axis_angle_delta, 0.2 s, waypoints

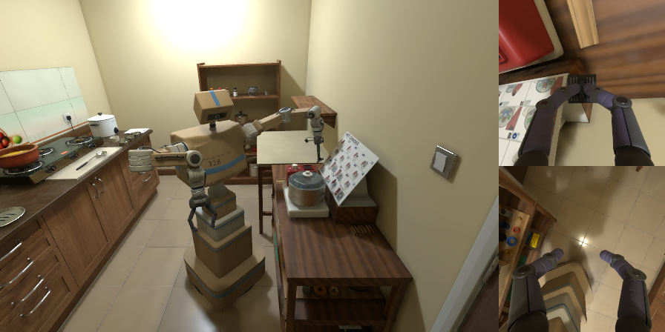R 397 -338 143, 31 -14 -94, -42 -91 0, 57, tips 0 -37 146, 0 37 146. L 391 583 176, 24 -12 -96, -50 83 -23, 3, tips 0 10 145, 0 -9 146. Base. Camera 1148 -728 822, -67 60 -43, 68 73 -4

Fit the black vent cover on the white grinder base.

right position: 0.0 0.0 0.0; rotation: 0.93 0.36 0.06 0.1; gripper: 5.7; thumb: 0.0 -0.1 0.0; index: 0.0 0.0 0.0
left position: 0.2 -2.2 1.4; rotation: -0.62 0.09 0.78 19.3; gripper: 0.0; thumb: 0.0 -1.2 -0.6; index: 0.0 1.8 -0.9
base: 0.0 0.0 0.0
